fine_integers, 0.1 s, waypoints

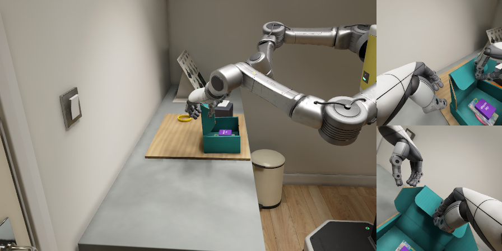R 735 30 1044, 37 5 -93, 92 13 38, 0, tips 18 44 133, 25 55 135, 6 54 135, -11 56 131. L 772 175 1050, -9 -47 -88, -94 34 -8, 29, tips 15 -28 134, 24 -73 135, 7 -73 135, -11 -74 131. Base. Camera 696 1272 1449, 11 -92 -38, -99 -11 -3
73537,3022,104404,18759,21560,4191,0,1760,4430,13310,2532,5457,13527,613,5365,13452,-1097,5564,13148,77188,17522,104978,15532,-22596,4924,2914,1484,-2801,13431,2442,-7326,13539,683,-7343,13493,-1108,-7387,13129,0,0,0

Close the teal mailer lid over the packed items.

71549,2803,105404,18809,21568,4189,79,1760,4427,13308,2508,5481,13497,614,5533,13459,-1096,5571,13147,77135,17617,104959,15635,-22544,4972,2940,1470,-2815,13430,2437,-7307,13535,679,-7311,13481,-1105,-7366,13177,-52,-32,4
